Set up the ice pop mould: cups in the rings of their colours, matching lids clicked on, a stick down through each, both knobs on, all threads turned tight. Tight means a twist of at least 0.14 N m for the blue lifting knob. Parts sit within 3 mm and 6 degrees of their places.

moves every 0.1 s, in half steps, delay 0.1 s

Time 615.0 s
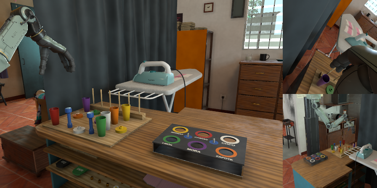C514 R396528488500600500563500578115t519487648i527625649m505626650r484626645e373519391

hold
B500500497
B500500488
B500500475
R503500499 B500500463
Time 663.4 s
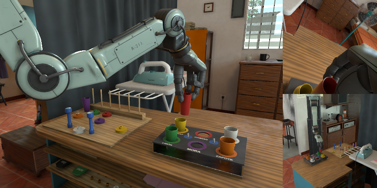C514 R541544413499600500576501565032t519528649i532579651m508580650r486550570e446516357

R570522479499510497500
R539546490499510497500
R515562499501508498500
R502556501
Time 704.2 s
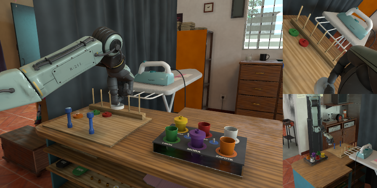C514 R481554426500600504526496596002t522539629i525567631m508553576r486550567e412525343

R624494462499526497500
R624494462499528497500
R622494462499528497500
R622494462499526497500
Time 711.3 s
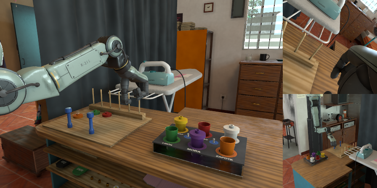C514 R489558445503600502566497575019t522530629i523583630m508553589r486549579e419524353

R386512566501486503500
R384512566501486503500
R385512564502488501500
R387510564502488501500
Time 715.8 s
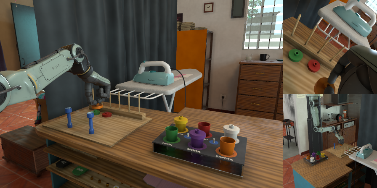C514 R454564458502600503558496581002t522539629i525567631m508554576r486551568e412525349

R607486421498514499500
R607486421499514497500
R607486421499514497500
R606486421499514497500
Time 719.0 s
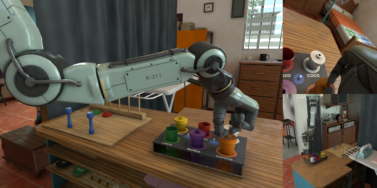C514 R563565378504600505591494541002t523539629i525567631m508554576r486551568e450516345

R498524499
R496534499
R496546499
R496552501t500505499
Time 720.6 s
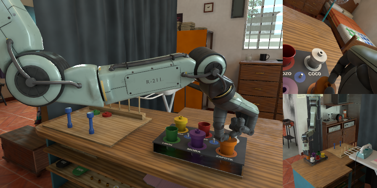C514 R563567378504600505591494540003t522539628i525567631m508554576r486551568e450516345

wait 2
R500502500t500503499i500497499
R500500500t501500500i500499500
Rt500499500i500501500
R500500500t500499500
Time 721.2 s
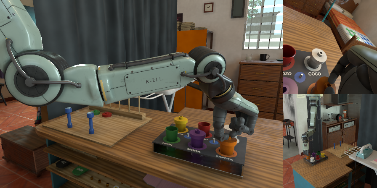C514 R563567378504600505591494541003t522539628i524567631m508554576r486551568e450516345

R500498500t500499500i500501500
R500496500t500498500i500501500
R500486500t500495500i499506499m500500501r500500501
R500472500t501492501i499511499m500499506r500498505
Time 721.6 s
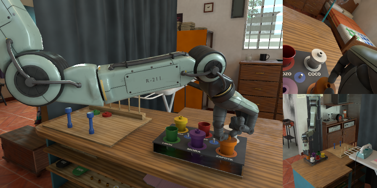C514 R563566378504600505591495541006t522536629i524569631m508554576r486551568e450516345

R497456503500502500500t500491502i498513500m500500507r500497508
R491450508502506501500t500495500i499509500m500500507r500498508
R476468524502508501500t500499499m499500507r500500506
R457492543502510501500t500502499r500500504
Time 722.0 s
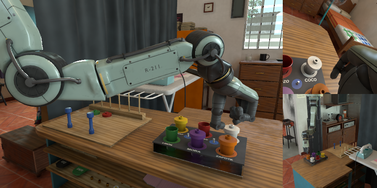C514 R561557379504600506592494538022t522527629i523583631m508554584r486548577e450516346

R437506566502512501500m500499504
R421510582502514501500
R410514589503516503500
R407514592504516501500
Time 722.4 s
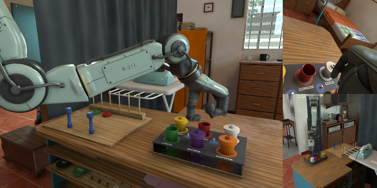C514 R546558394504600507596494528020t522529629i523583631m508552589r486548579e438520349

R407514592504516501500
R407514592504516501500
R409514593504516501500
R409514593503516503500
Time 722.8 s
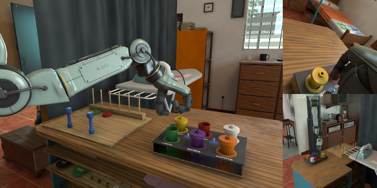C514 R526561415505599509599493515020t522529629i523583631m508552589r486548579e426523351

R409512593503516503500
R409514593506516502500
R407514594506516502500
R407512592503516503500
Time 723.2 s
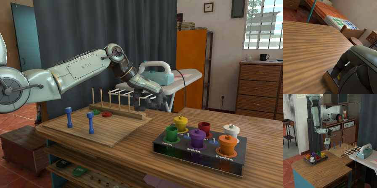C514 R505564435506599511600494502020t522529629i523583631m508552589r486548579e421523355

R409512593503516503500
R409514593504516501500
R409512593504516501500
R408512594505516504500
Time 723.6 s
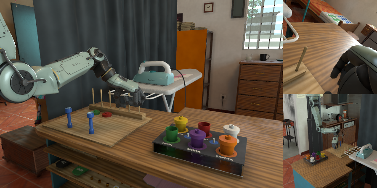C514 R485567456508599512599494489020t522529629i523583631m508552589r486548579e419521366

R407512594505516504500
R410512591503514503500
R419510581503514503500
R432510566503512503500
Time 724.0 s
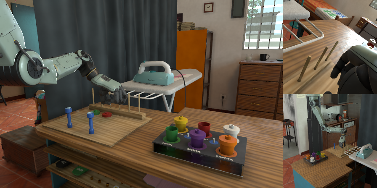C514 R465570476508599514597495477020t522529629i523583631m508552589r486548579e416515383

R453520548502510501500
R472530529502508501500
R487532513
R497528503501502503500
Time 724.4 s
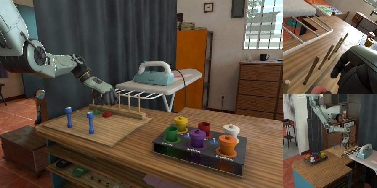C514 R455575485509598515595496470020t522529629i523583631m508552589r486548579e413507397

R500518500
hold
hold
hold
R500504500t500501500i500498500
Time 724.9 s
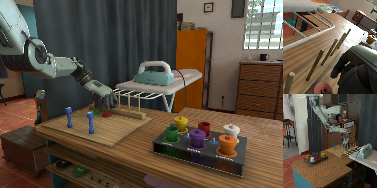C514 R455578486509598515595497469020t522529629i523583631m508552589r486548579e413506398

R500512500t500504500i500495500
R500520500
R500524500t501504500i501495500
R501522498i501495500
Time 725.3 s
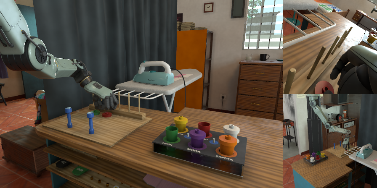C514 R455581486508598515595497469015t522532629i523579631m508552589r486548579e413506399

R501514498t500502500i500495500
R500506500t500502500i501495500
R500502500t500503500i501495500
Rt500503500i501495500
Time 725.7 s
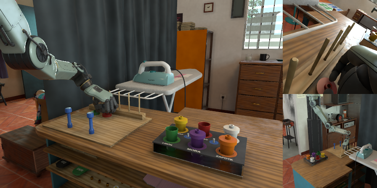C514 R455584485508598515595497469009t522535629i524574631m508552589r486548579e413505400

Rt500504500i500495500
Ri500495500
Rt500500499i500498500
Rt500501498i501498498
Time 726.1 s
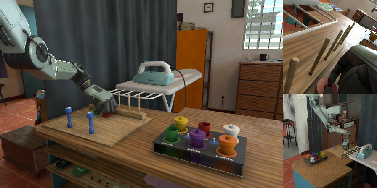C514 R455584486508598515595497469003t523538629i524568631m508552589r486548579e413505400

Rt500503498i501497498m500500497r500500497
R500498500m500500496r500500496
R500488500t500504499i500496499
R500472500t500505499m500500496r500500497
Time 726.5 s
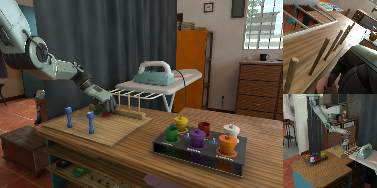C514 R455584486508598515595497469003t522538628i525567630m508552587r486548577e413505400

R501450498500496500500i501495498m500500496r500500497
R506434496500492500500t501506498m500500496r500500497
R523438480500492500500m500500496r500501497
R545454464500490500500m500500496r500501497
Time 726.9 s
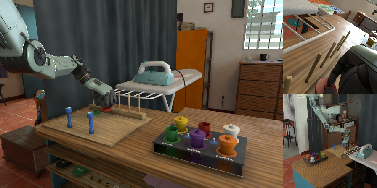C514 R455574485508598516596497472002t522539629i525567631m508552582r486548573e413508396

R570470447500488500500
R587478433500488500500m500501497r500501497
R598482425500488500500
R601480421501486498500
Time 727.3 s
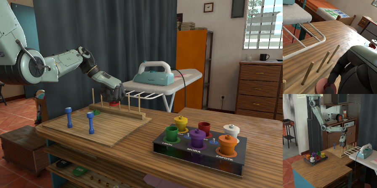C514 R469566475506598516598497480002t523539629i525567631m508553578r486550570e417515383

R601480421501486498500m500501499r500502499
R601480421501486498500
R601480421498488499500
R599480423498488499500
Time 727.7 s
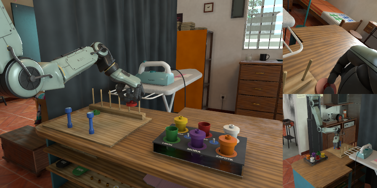C514 R492561457504598517600497491003t523539629i525567631m508554576r486552568e422520369

R599482423501486498500
R601482421501486498500
R601480421501488498500
R601478423501488498500
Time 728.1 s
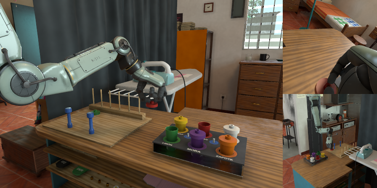C514 R514557440502598517600498502003t523539629i525567631m508554576r486552568e427521361

R599480423499486497500
R599480423499486497500
R595480426500488500500
R592482431500488500500
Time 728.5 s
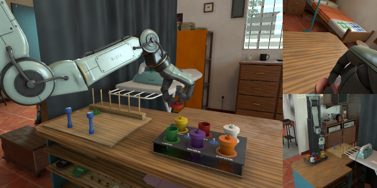C514 R536553423501598518599497513003t523539629i525567631m508554576r486552568e437519358

R576494441499488497500
R559508454499490497500
R535536471501492498500
R514556488500494500500
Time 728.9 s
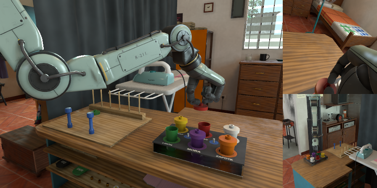C514 R553552410499598517598497522003t523539629i525567631m508554576r486552568e448516356

R501554498500496500500
R499536502501498498500
R498518499
hold
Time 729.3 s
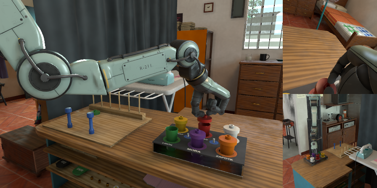C514 R555562408498598518597497526003t523539629i525567631m508554576r486552568e448516355

R500500500
hold
hold
R500504500497500501500
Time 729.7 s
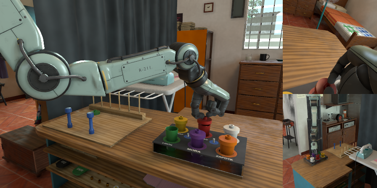C514 R555563408499598518597497525003t523539629i525567631m508554576r486552568e448516355

R502510501496500501500
R502514501
R500514500
R498516499
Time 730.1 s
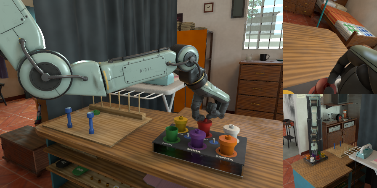C514 R556565408499599516597497525003t523539629i525567631m508554576r486552568e449515355

R498524499
R498528499
R496536499
R494546498
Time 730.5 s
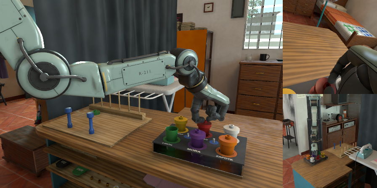C514 R556567408500599517597496525003t523539628i525567630m508554576r486552568e448515355

R494554498
R494556500
R496562501
R496562501
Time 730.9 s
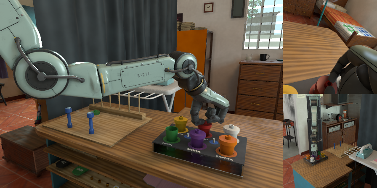C514 R555569407500599517597496525003t523539626i525568629m508554576r486552568e448515355

hold
R497554501
R497544503
R499528504
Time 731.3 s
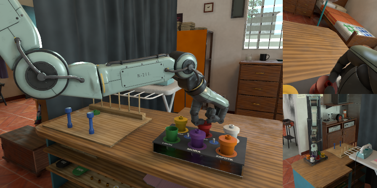C514 R555569407500599517597496525003t523539626i525568629m508554576r486552568e448515355

R499512504
R499504502
R499498502
hold
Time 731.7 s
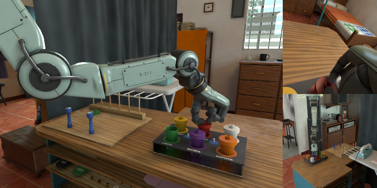C514 R556568408498599516597497525003t523539628i525567630m508554576r486552568e448516355

R499502502
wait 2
R500502500t500503499i500497499
R500500500t500501500i500499500
Rt500499500i500501500
hold
R500500500t500499500i500501500
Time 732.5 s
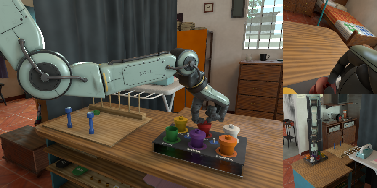C514 R555567408499599516597497525004t522538629i525568631m508554576r486552568e448516355

R500496500t500498500i500502500
R500486500t500494500i499506499m500500501r500500501
R500470500500498500500t500492501i498511500m500499506r500498505
R499448502499490497500t500491501i498513500m500500507r500497508
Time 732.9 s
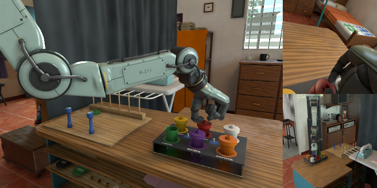C514 R555565408499599516597497526010t522534628i524572630m508554576r486552568e448516355

R497434503499480496500t500495500i499509500m500500507r500497508
R481440513498472493500t500499500m500500507r500499506
R462456528499468491500t500502500m500499506r500500504
R438482547499464491500t500502500
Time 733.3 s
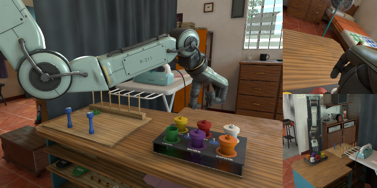C514 R553552410501599515591493541021t522528629i523583630m508553586r486549578e449515355

R421500563499462491500m500499502
R408508571499462491500
R403508574499460491500
R403508574497458491500
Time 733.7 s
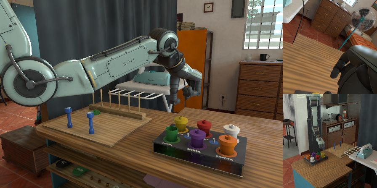C514 R535552424504599514575488565019t522529629i523583630m508552589r486549579e440519355

R403508574497456489500
R400510575499456489500
R400510575499458491500
R400510575499458491500
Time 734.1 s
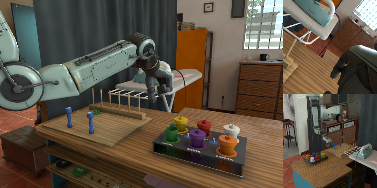C514 R513553440509599513548484586019t522529629i523583630m508552589r486549579e431521355

R402508575499456491500
R402508575499456491500
R403510574499458491500
R400510575499458491500
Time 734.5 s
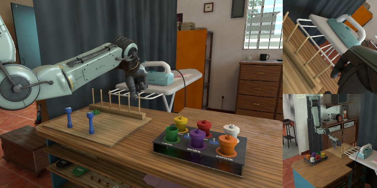C514 R491555457513598515516483597019t522529629i523583630m508552589r486549579e426522357

R400508575499456489500
R402508575499456489500
R402508575499458491500
R402508575499458491500
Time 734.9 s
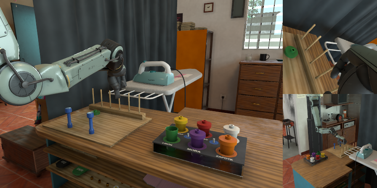C514 R470557473516597518483485597019t522529629i523583630m508552589r486549579e424521362

R403508574499456491500
R405508572499458491500
R411510568499460491500
R425528556499460491500
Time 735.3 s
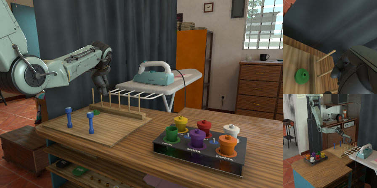C514 R448559489518596521452490587019t522529629i523583630m508552589r486549579e424518373

R444548543499460491500
R469566524499464491500
R491574508500470494500
R500560500499480497500
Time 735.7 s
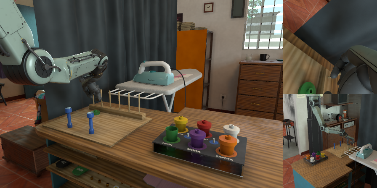C514 R438570497518595525429496570019t522529629i523583630m508552589r486549579e424514383

R503536499501490498500
R503516499
R501506498500500500500
R500500500
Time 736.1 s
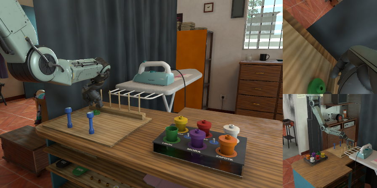C514 R438578497518595526424497565019t522529629i523583630m508552589r486549579e425512386

hold
Rt500501500i500498500
R500504500t500505500i500495500
R500512500
R500520500i500495500
R500524500i500495500
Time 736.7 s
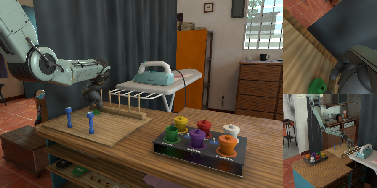C514 R438579497518595526424497565014t522533629i523579630m508552589r486549579e425512386

R503520499t500501500i501495500
R501514498t500502500i501495500
R500506500t500503500i500495500
Rt500504500i500495500
